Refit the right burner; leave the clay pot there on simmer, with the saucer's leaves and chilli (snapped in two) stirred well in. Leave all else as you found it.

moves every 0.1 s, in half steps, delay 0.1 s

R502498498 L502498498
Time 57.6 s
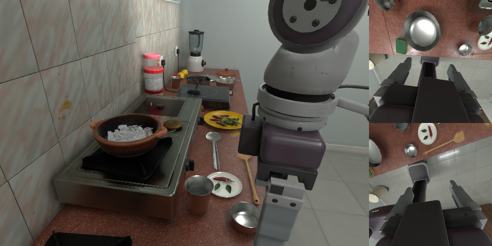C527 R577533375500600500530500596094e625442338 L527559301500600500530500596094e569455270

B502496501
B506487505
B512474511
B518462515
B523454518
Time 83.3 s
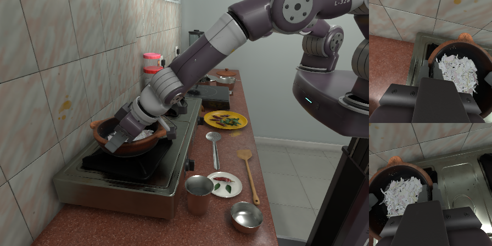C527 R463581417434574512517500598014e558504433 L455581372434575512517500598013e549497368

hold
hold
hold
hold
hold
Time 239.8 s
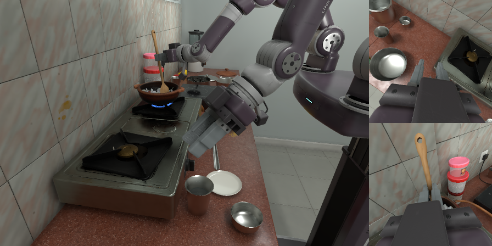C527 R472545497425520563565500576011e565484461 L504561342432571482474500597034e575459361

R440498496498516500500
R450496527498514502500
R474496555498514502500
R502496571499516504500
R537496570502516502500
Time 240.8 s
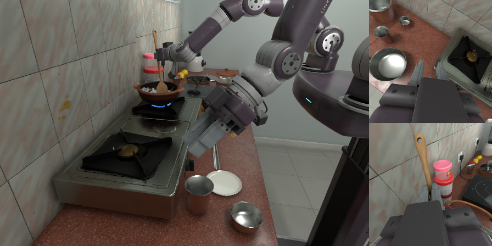C527 R472546510447521582584500555011e559490461 L504561342432571482474500597034e576459361

R493500438
R472500442
R477498462
hold
hold
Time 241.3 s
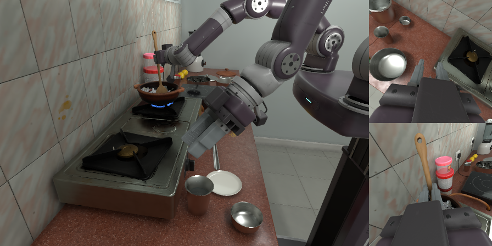C527 R473546496451520585586500551011e558493453 L504562342432571482474500597034e575459361

R504498503
hold
hold
R502498500
hold
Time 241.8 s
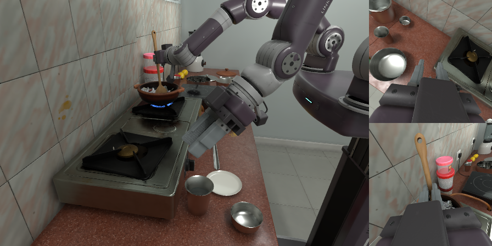C527 R473546496450520584586500551011e558493453 L504561342432571482474500597034e575459361

hold
hold
hold
hold
hold
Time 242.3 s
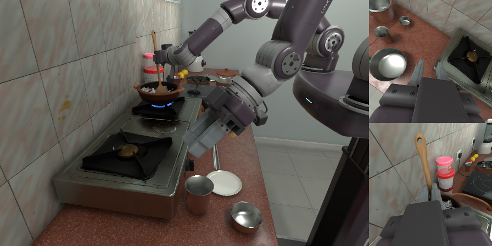C527 R473546496450520584586500551011e558493453 L504561342432571482474500597034e575459361

hold
hold
hold
hold
hold
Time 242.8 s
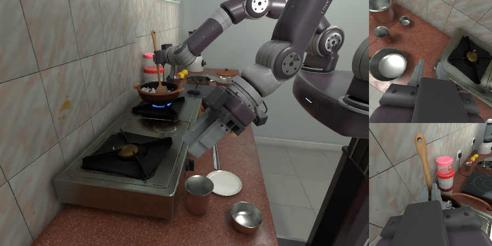C527 R473546496450520584586500551011e558493453 L504561342432571482474500597034e575459361

hold
hold
hold
hold
hold
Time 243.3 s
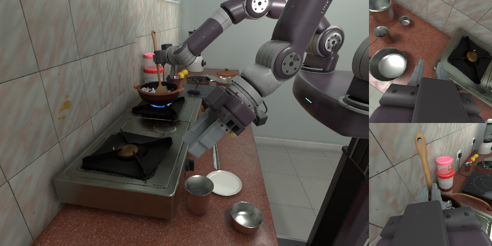C527 R473546496450520584586500551011e558493453 L504561342432571482474500597034e575459361

hold
hold
hold
hold
hold
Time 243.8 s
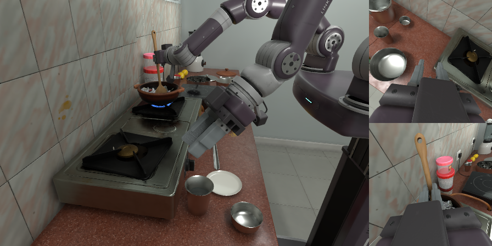C527 R473546496450520584586500551011e558493453 L504561342432571482474500597034e575459361

hold
hold
hold
R470496496506498503500
R440496494509498505500
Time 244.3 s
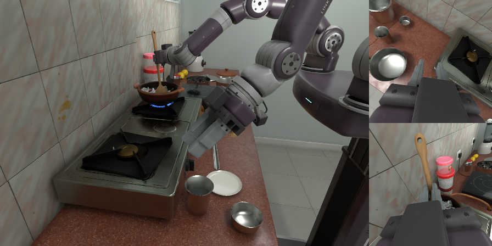C527 R473546496450520584586500551011e558493453 L504561342432571482474500597034e575459361

R438498511507498505500
R451498535
R480498556501498504500
R509498564
R540496558
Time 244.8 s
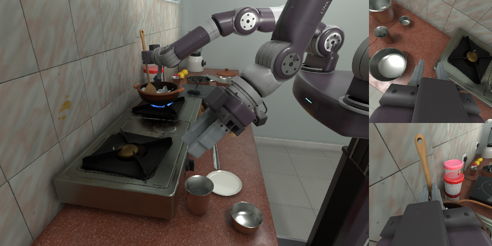C527 R460546501449515585586500551011e552505456 L504562342432571482474500597034e575459361

R562498545
R568498520500496500500
R563498495500490498500
R545498468500486498500
R523500449500484500500
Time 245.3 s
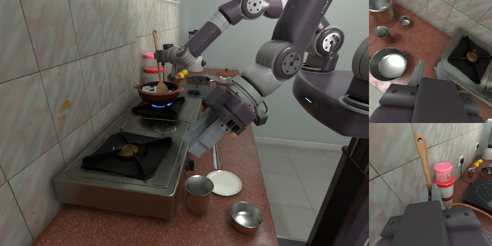C527 R473546509444514582583500556011e559492461 L504561342432571482474500597034e576459361

R495500439500482500500
R471498435500480500500
R451498447500480500500
R439498463500478500500
R439498487500478500500
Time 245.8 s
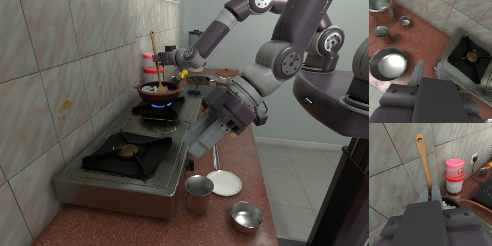C527 R470546494432514571572500569011e561490457 L504561342432571482474500597034e575459361

R446496511500478500500
R463496535498478502500
R483498552500478502500
R508498560500480502500
R532496559500480500500
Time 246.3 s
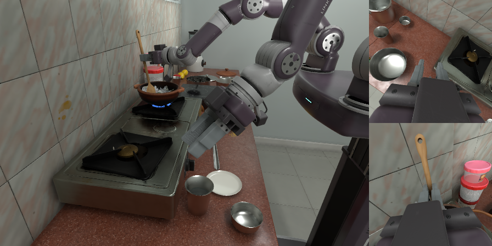C527 R457546498419515557557500582011e559493464 L504561342432571482474500597034e575459361

R550496543500480500500
R557498522500480500500
R553500493502482500500
R545500466502482500500
R526500443500480498500
